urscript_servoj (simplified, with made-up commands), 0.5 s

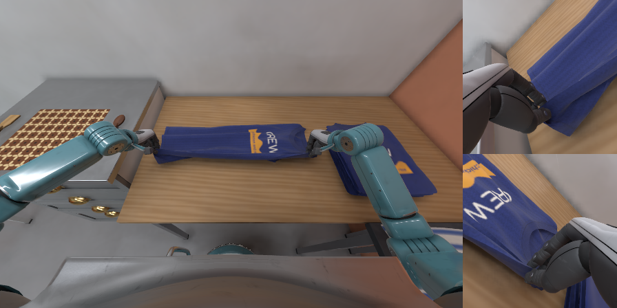R joints 18 33 -9 112 25 -79 20, 497 -310 867, 0 0 -100, 100 -1 0, 1, tips 15 32 125, 21 48 125, 3 48 125. L joints 37 58 -46 111 34 -64 48, 498 304 866, -1 0 -100, -100 0 1, 0, tips 17 -46 122, 21 -58 126, 3 -50 123. Torso joints 317. Base. Head 0 55. Camera 137 0 1362, 57 0 -82, 0 -100 0
right: servoj([0.3153, 0.5826, -0.1631, 1.9477, 0.4372, -1.3773, 0.3469])
right: rq_move(252)
right: set_thumb([0.015, 0.032, 0.125])
right: set_index([0.021, 0.048, 0.125])
right: set_middle([0.003, 0.048, 0.125])
left: servoj([0.6513, 1.0065, -0.7981, 1.9443, 0.6006, -1.1232, 0.8295])
left: rq_move(255)
left: set_thumb([0.017, -0.046, 0.122])
left: set_index([0.021, -0.058, 0.126])
left: set_middle([0.003, -0.050, 0.123])
set_torso([0.317])
set_base([0.000, 0.000, 0.0000])
set_head([0.0014, 0.9587])

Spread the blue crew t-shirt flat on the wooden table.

right: servoj([0.2031, 0.5938, -0.1411, 2.0044, 0.4158, -1.3309, 0.3636])
right: rq_move(255)
right: set_thumb([0.020, 0.071, 0.106])
right: set_index([0.018, 0.023, 0.111])
right: set_middle([0.006, 0.036, 0.118])
left: servoj([0.5640, 1.0478, -0.7998, 2.0007, 0.5414, -1.0830, 0.8905])
left: set_thumb([0.020, -0.072, 0.107])
left: set_index([0.020, -0.031, 0.113])
left: set_middle([0.005, -0.042, 0.119])
